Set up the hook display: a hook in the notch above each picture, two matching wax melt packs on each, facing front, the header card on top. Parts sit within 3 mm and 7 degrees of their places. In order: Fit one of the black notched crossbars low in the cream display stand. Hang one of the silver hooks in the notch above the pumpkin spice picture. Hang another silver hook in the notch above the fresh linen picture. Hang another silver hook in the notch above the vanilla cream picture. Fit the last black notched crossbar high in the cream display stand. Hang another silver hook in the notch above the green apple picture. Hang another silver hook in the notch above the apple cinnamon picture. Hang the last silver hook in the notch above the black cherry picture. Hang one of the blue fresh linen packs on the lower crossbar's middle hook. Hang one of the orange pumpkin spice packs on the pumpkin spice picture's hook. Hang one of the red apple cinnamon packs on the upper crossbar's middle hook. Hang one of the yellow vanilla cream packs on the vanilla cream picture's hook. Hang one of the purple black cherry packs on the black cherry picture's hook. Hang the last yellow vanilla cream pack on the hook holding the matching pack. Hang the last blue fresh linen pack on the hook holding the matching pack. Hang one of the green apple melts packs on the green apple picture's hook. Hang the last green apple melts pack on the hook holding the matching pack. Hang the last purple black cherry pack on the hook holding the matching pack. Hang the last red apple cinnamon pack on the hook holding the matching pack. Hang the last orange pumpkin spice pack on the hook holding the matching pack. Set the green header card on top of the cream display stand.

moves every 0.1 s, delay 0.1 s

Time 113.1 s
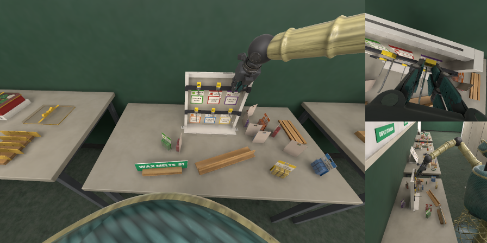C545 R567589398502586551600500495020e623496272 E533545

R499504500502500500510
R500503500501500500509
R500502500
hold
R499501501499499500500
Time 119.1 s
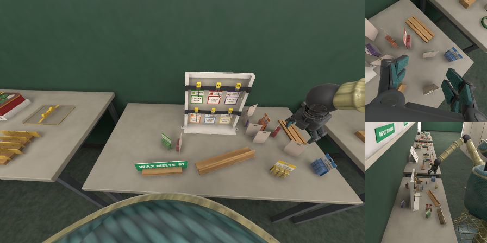C545 R631614346540589521543502410087e637489241 E533545

R538525486500518499500e508512506
R536525487499517499500e508513507
R535526487499517500500e509514509
R534526487499518499500e509515509
R533526487499518499500e509517510
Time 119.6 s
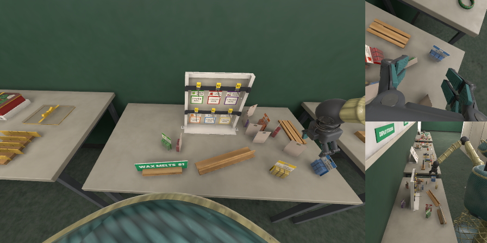C545 R652628338544589506510501401087e642497244 E533545

R531526489500516500500e509517509
R525525491500513500500e508516509
R519522493499509499500e507515509
R512516496500504499500
R506511498500501500500
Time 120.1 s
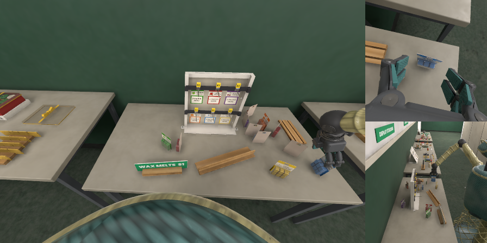C545 R666642333545589493485500401087e647506249 E533545

hold
R500500500
hold
R500500500
R501503500
R504510499
